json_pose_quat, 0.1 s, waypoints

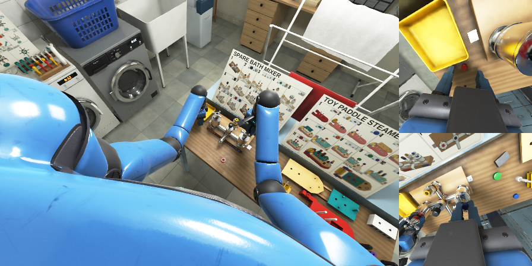R 533 -52 184, 0 -1 -100, -51 -86 1, 16. L 574 233 53, -1 0 -100, -76 -64 1, 53. Base. Camera 90 26 868, 44 18 -88, 39 -92 0
{"right": {"position": [0.533, -0.052, 0.184], "rotation": [0.005, 0.965, -0.262, 0.001], "gripper": 0.016}, "left": {"position": [0.574, 0.233, 0.053], "rotation": [0.003, 0.907, -0.422, -0.004], "gripper": 0.053}, "base": [0.000, 0.000, 0.000]}

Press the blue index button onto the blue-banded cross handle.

{"right": {"position": [0.529, -0.040, 0.183], "rotation": [0.002, 0.965, -0.262, -0.001], "gripper": 0.008}, "left": {"position": [0.575, 0.233, 0.054], "rotation": [0.001, 0.906, -0.422, -0.002]}}
